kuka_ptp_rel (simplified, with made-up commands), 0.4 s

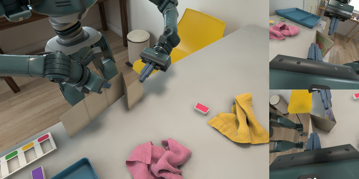R joints 83 54 -98 109 -66 51 -56, 408 -105 123, -8 63 -77, 99 12 -1, 1. L joints 44 42 -64 99 -66 35 -63, 464 11 115, 15 -93 -34, -99 -17 1, 1. Torso joints 444. Base. Camera 824 -323 554, -54 45 -71, 67 74 -4

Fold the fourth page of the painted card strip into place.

R: PTP_REL {A1 -0.05, A2 -0.91, A3 0.51, A4 -1.49, A5 1.26, A6 1.83, A7 -2.13}
R: GRIP(0.0)
L: PTP_REL {A1 2.68, A2 -0.38, A3 -8.18, A4 7.15, A5 -8.13, A6 -8.69, A7 9.49}
L: GRIP(0.0)
SET_torso({t1 -1.0})
